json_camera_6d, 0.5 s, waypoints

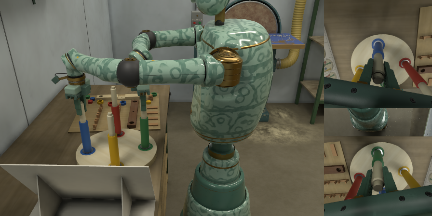R -77 -6 1227, 2 90 44, 17 43 -88, 23. L -325 10 1207, 2 90 44, 31 -43 85, 23. Base. Camera 769, -2 -89 -45
{"right": {"position": [-0.077, -0.006, 1.227], "rotation": [0.985, -0.094, 0.146, 0.173, 0.435, -0.884], "gripper": 0.023}, "left": {"position": [-0.325, 0.010, 1.207], "rotation": [-0.951, -0.119, 0.285, 0.308, -0.428, 0.850], "gripper": 0.023}, "base": [0.000, 0.000, 0.000]}

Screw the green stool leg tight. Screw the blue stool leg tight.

{"right": {"position": [-0.076, -0.007, 1.226], "rotation": [0.623, 0.328, -0.711, -0.782, 0.298, -0.548], "gripper": 0.013}, "left": {"position": [-0.327, 0.010, 1.207], "rotation": [-0.185, -0.423, 0.887, 0.982, -0.111, 0.152], "gripper": 0.013}, "base": [0.000, 0.000, -0.001]}
